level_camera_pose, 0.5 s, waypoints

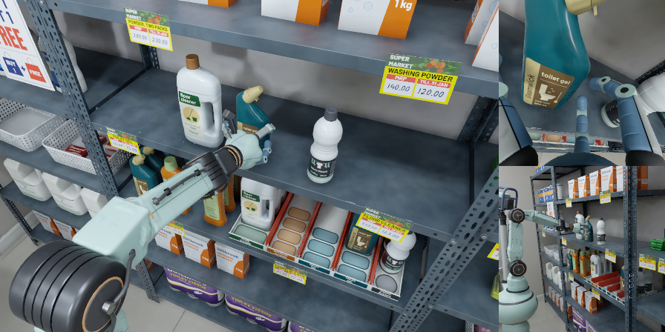R 38 584 727, 51 26 82, 85 0 -53, 86, tips 0 -110 128, 18 10 147, -18 11 147. Base. Camera 1071, 0 69 72, 100 0 0
R509646432551526582585500447086t500500500i500500500m500500500 B500500500

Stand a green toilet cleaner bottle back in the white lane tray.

R513646437551526582585500447086t500499499m499500500
